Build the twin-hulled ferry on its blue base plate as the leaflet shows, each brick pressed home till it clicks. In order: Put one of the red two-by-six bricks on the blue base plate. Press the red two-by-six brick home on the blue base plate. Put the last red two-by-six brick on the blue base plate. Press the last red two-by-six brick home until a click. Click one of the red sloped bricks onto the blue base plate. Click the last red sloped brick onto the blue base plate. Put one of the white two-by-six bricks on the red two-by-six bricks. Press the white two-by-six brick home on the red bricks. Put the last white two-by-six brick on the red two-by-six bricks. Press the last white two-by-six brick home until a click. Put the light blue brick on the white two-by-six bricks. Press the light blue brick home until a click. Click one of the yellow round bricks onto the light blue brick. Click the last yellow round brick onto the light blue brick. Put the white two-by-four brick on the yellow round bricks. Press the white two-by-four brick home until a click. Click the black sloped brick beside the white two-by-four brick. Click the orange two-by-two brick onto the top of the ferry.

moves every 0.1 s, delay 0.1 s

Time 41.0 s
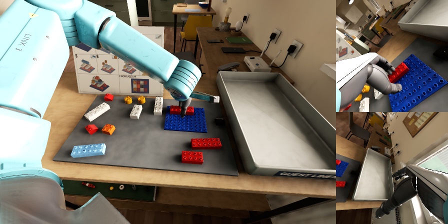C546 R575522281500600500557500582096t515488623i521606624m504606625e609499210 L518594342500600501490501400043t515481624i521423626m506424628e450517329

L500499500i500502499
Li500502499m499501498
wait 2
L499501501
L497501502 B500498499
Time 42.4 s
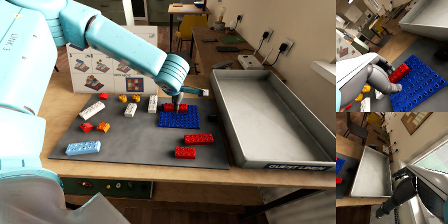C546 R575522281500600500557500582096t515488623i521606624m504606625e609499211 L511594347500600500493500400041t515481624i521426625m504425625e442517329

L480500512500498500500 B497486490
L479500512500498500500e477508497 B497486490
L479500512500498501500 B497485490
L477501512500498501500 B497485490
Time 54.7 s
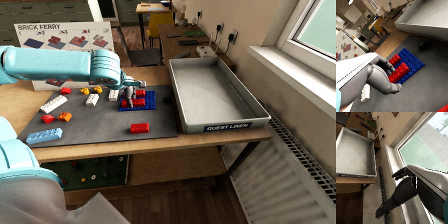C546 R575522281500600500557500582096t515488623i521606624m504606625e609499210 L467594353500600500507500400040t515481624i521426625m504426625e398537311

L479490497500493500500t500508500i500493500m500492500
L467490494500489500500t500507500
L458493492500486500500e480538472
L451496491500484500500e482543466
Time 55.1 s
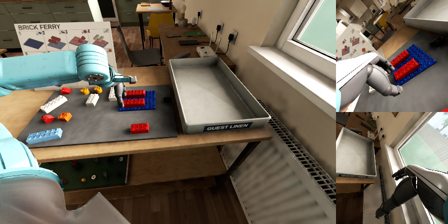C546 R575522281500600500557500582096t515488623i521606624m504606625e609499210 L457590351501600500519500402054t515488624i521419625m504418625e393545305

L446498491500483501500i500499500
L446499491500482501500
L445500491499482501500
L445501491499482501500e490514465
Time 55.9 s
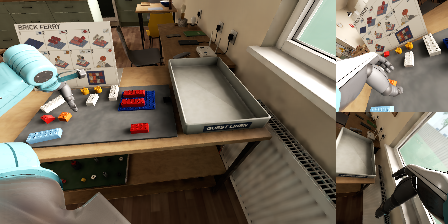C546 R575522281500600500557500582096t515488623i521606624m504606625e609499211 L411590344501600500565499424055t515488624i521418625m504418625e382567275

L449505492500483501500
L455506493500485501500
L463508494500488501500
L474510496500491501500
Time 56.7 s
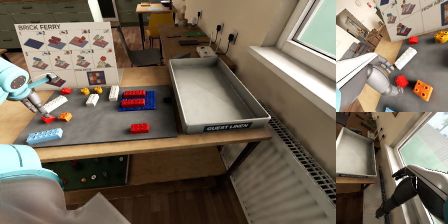C546 R575523281500600500557500582096t515488623i521606624m504606625e609499211 L384595339500600500585500447055t515488624i521418625m504418625e381570261

hold
hold
L500505500t500495500i500505500m500505500
L500510499500499500500
L500513499t500495500i500505500m500505500
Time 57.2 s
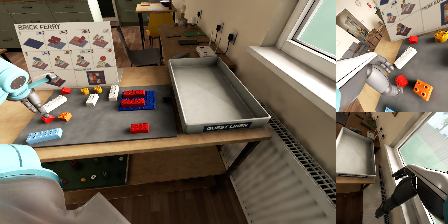C546 R575523281500600500557500582096t515488623i521606624m504606625e609499211 L384596339500600500585500447054t515488624i521419625m504419625e381570260

L501513500t500496500i500505500m500505500
L500511500t500496500i500505500m500505500
L500508500t500496500i500505500m500505500
Lt500496500i500505500m500505500
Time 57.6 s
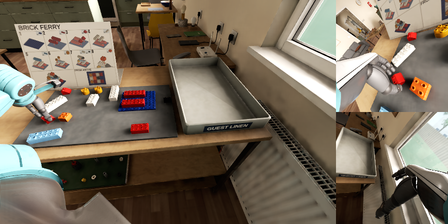C546 R575523281500600500557500582096t515488623i521606624m504606625e609499211 L384601339500600500585500448041t515482624i521426625m504426625e382572259

Lt500496500i500505500m500505500
Lt500496500i500505500m500505500
Lt500496500i500505500m500505500
Lt500499500i500505500m500505500
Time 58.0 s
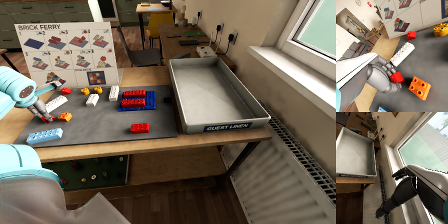C546 R575523281500600500557500582096t515488623i521606624m504606625e609499211 L384602339500600500585500448031t515478624i521432625m504432625e382572258

Lt500496499i500503499m500501499
Lt501487497i500507498m500503498
Lt502477494i500512496m500505497
Lt502476493i500514495m500507497
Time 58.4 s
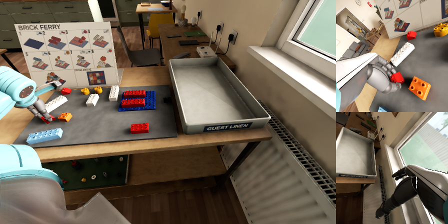C546 R575523281500600500557500582096t515488623i521606624m504606625e609499211 L384602339500600500585500448027t516476624i521434625m504434625e382572258

Lt502476493i499515495m500508497
hold
hold
L500489500m501508498
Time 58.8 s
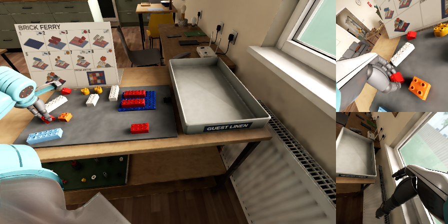C546 R575523281500600500557500582096t515488623i521606624m504606625e609499211 L384602339500600500585500448026t516475624i521435625m504434625e382572258

L503478500e497492507
L513472503500503500500e496490512
L525472506500507500500e498492519
L538480509500511499500e499492522
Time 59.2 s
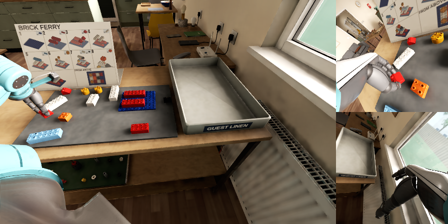C546 R575523281500600500557500582096t515488623i521606624m504606625e609499211 L388593340500600500584500445026t516475624i521435625m504434625e381569261

L547489511500513499500
L551494512500514500500
L552496512500515500500
L552497512500514499500
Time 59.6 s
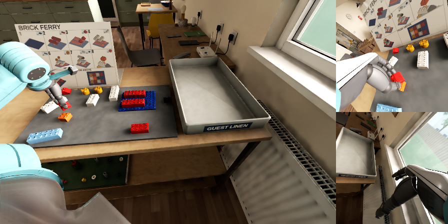C546 R575523281500600500557500582096t515488623i521606624m504606625e609499211 L408588344500600501572500430026t516475624i521435625m504434625e381566272

L551497512500514499500
L551496512500514499500
L552496512500515499500
L552497512500515499500
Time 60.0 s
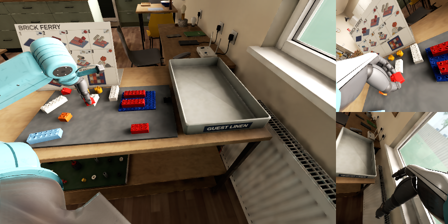C546 R575523281500600500557500582096t515488623i521606624m504606625e609499211 L430587349501600500555500417026t516475624i521435625m504434625e384559287

L551498512501514499500
L551499512501514499500
L552500512500514499500
L552502512500515498500
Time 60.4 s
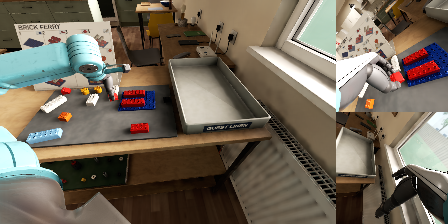C546 R575523281500600500557500582096t515488623i521606624m504606625e609499211 L452586355501600501536500407026t516475624i521435625m504434625e391546303

L551504512500515498500e529474529
L549506512500514499500e531479527
L546508511500513499500e532483524
L536514509501510499500
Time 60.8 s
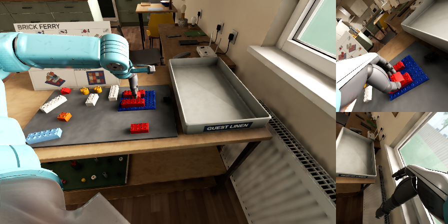C546 R575522281500600500557500582096t515488623i521606624m504606625e609499210 L474588359501600500516500401026t516475624i521435625m504434625e404533315

L524520506501507499500
L511521503
L503516501500501499500
L500510500
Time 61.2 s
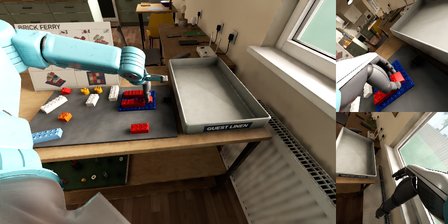C546 R575523281500600500557500582096t515488623i521606624m504606625e609499210 L482596361502600500508500400026t516475624i521435625m504434625e413530322

L500505500
L500502500
hold
hold
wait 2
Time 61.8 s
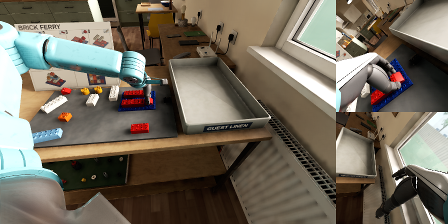C546 R575523281500600500557500582096t515488623i521606624m504606625e609499211 L483598361502600500508500400026t516475624i521435625m504434625e413531322

L498502501500501501500
L496504501501501502500
L497505501501501502500
hold
L500503500
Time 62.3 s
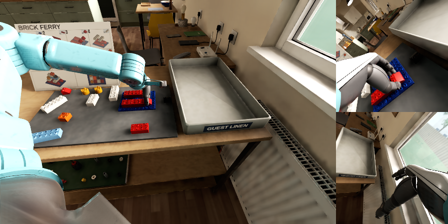C546 R575523281500600500557500582096t515488623i521606624m504606625e609499211 L482599362500600501506501400026t516475624i521435625m504434625e413532322

L500504500
L500506499
L500509499
L500511498
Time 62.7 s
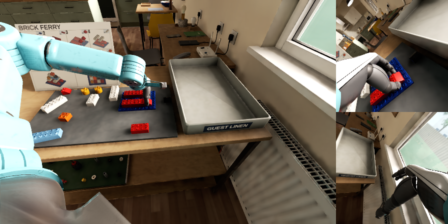C546 R575523281500600500557500582096t515488623i521606624m504606625e609499211 L482600362500600501506501400026t516475624i521435625m504434625e414532323

L500511498e504497502
hold
L499510499
hold
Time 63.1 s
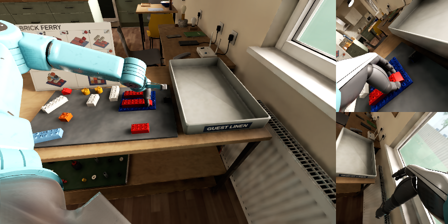C545 R575523281500600500557500582096t515488623i521606624m504606625e610499211 L482601362501600502506502400026t515475624i520434625m504434625e414531323

L499510500
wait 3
L499506500t501488497i500508498m500504499
L499502500t500499500i500501500m500501500
L500501500t500501500i500499500m500499500
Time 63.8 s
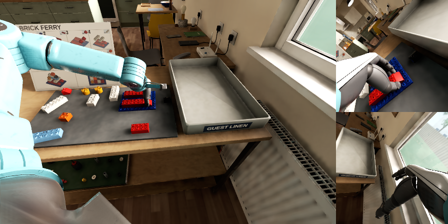C546 R575523281500600500557500582096t515488623i521606624m504606625e610499211 L482601362501600501506501400026t515475624i521434625m504434625e414531323

L500500499t500501500i500498500m500498500
L500498500t500501500i500498500m500498500
L499495500t500502500i500498500m500497500
L497486501t500508500i500491500m500490500
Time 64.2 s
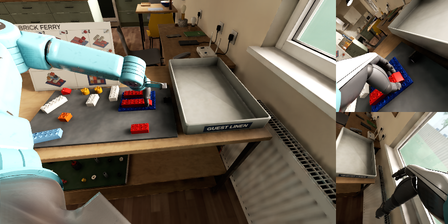C546 R575523281500600500557500582096t515488623i521606624m504606625e609499211 L482601362500600501506501400031t515478624i521432625m504432625e414531322

L492477502t500512500i500487500m500487500
L476478506500499500500t500509500
L458484509500498500500t500504500
L445490512499497500500
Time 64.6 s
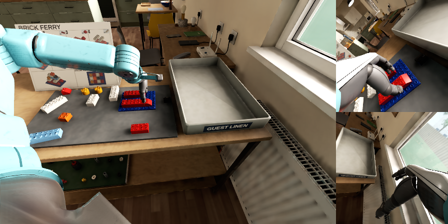C546 R575523281500600500557500582096t515488623i521606624m504606625e609499211 L477593363500600501507501400053t515488624i521420625m504420625e408531319

L440493514499497500500
L439496514500497501500
L439499514500497501500
L439500514500497501500e482531470
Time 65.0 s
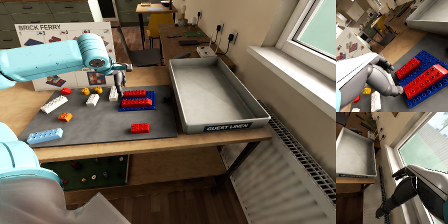C546 R575523281500600500557500583096t515488623i521606624m504606625e610499211 L452589369501600500511500401055t515488624i521419625m504418625e392545304

L439501514500497500500e487525473
L438502514500497501500e490521476
L438501514501497501500e494516482
L439503514500497501500e495509486
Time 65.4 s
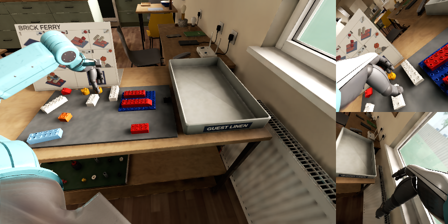C546 R575523281500600500557500582096t515488623i521606624m504606625e610499211 L426589375501600500515500401055t515488624i521419625m504418625e386557293

L439503514
L440504513500498500500
L443505513501497500500
L450506512501497501500
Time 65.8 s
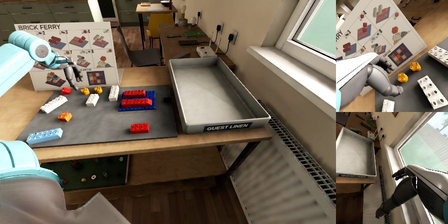C546 R575523281500600500557500582096t515488623i521606624m504606625e609499210 L399591380501600499518499402055t515488624i521419625m504418625e385560288

L459507510
L471508507500499501500
L480508505500499501500
L490505503
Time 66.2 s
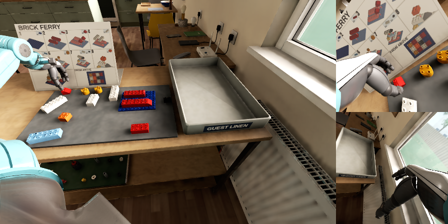C546 R575523281500600500557500582096t515488623i521606624m504606625e609499210 L381594384501600500521499402055t515488624i521419625m504418625e385560290

L497502501
hold
hold
hold
L500505499t500493500i500505500m500505500
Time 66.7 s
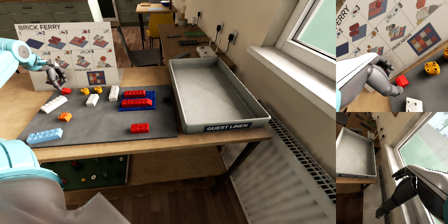C546 R575523281500600500557500582096t515488623i521606624m504606625e609499211 L379595385500600500522500402055t515488624i521419625m504418625e386559290

L500510499500499500500
L500513499i500505500m500505500
L501514499t500496500i500505500m500505500e499501498
L501511500t500497500i500505500m500505500e499500497
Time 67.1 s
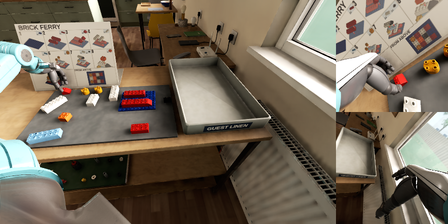C546 R575523281500600500557500582096t515488623i521606624m504606625e609499211 L379599385500600500523500403044t515482624i521423625m504423625e386560290

L500507500t500497500i501505500m500505500e500501499
L500503500t500496500i501505500m500505500e500501499
L500501500t500496500i500505500m500505500e500500499
Lt500496500i500505500m500505500e500500499
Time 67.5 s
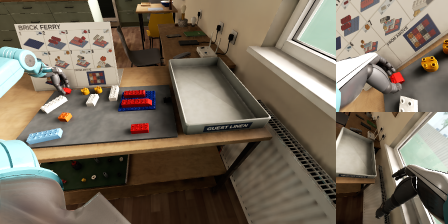C546 R575523281500600500557500582096t515488623i521606624m504606625e609499210 L379602385500600500523500403034t515479624i521429625m504429625e385561289

Lt500496500i500505500m500505500
Lt500501500i499500500m500503500
Lt500492499i500505499m500503499
Lt501482496i499510497m500505498
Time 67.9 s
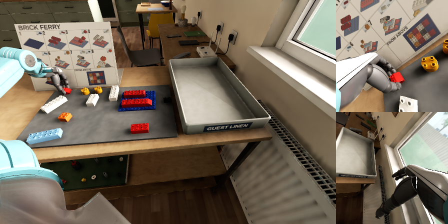C546 R575523281500600500557500582096t515488623i521606624m504606625e609499211 L379602385500600500523500403029t515477625i521433626m504433626e385561289

Lt502475493i500515496m500507497
hold
Lt502476492i499516495m500509496
Li499516495
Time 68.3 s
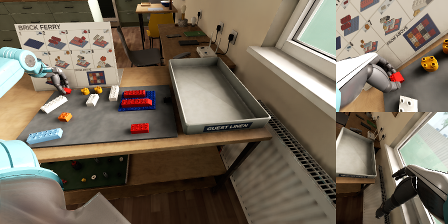C546 R575523281500600500557500582096t515488623i521606624m504606625e609499211 L379602385500600500523500403026t516475624i521434625m504434625e385561289

hold
L500498500
L500489500
L504478500
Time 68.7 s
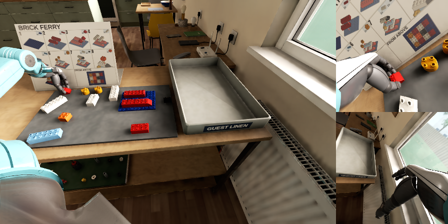C546 R575523281500600500557500582096t515488623i521606624m504606625e609499211 L379602385500600500523500403026t516475624i521434625m504434625e385561289

L518473499500501500500
L534474498500502500500
L547480497500502500500
L555487496500502500500
